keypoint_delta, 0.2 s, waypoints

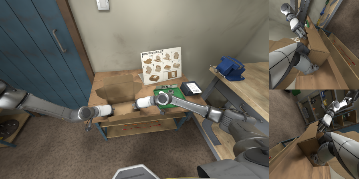R 23 634 440, -28 83 48, -95 -18 -25, 4, tips 17 42 131, 24 61 133, 7 63 133, -11 46 61. L -193 643 393, -12 85 52, -96 3 -28, 5, tips 17 -39 134, 25 -60 134, 7 -61 134, -11 -47 59. Base. Head -9 46. Camera 672, 0 72 70, 100 0 0

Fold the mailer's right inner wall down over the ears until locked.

R491499498510502501518505504t500503498i500500500m501499499r500500501 L500505500506502501497502498t502482494i499502499m500506497r500501502 B500500500
